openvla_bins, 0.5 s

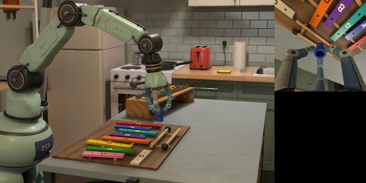R 85 70 1528, 14 97 18, 20 -21 96, 28, tips 0 -24 146, 19 11 146, -18 10 146. Base. Camera 483, -1 -98 -19

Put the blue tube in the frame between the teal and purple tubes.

133 94 219 128 90 121 24 128 128 128 128 128 128 128 128 128 128 128 128
